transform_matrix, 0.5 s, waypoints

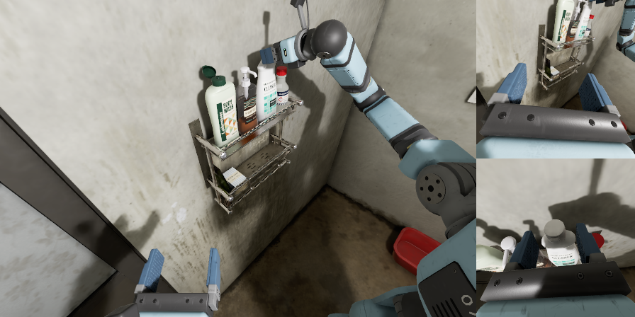R 422 -642 1649, 64 -69 -34, -73 -68 0, 60. L 600 -110 1525, 1 -100 0, -100 -1 0, 82. Camera 486 16 1867, 8 -72 -69, -100 -3 -8
right matrix: 0.232 -0.733 0.640 0.422 -0.252 -0.680 -0.688 -0.642 0.939 -0.002 -0.343 1.649; gripper: 0.060
left matrix: -0.002 -1.000 0.013 0.600 -0.001 -0.013 -1.000 -0.110 1.000 -0.002 -0.001 1.525; gripper: 0.082

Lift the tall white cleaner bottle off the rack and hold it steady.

right matrix: 0.230 -0.737 0.636 0.440 -0.252 -0.676 -0.693 -0.660 0.940 -0.001 -0.341 1.645
left matrix: -0.002 -1.000 0.012 0.600 0.001 -0.012 -1.000 -0.110 1.000 -0.002 0.001 1.525
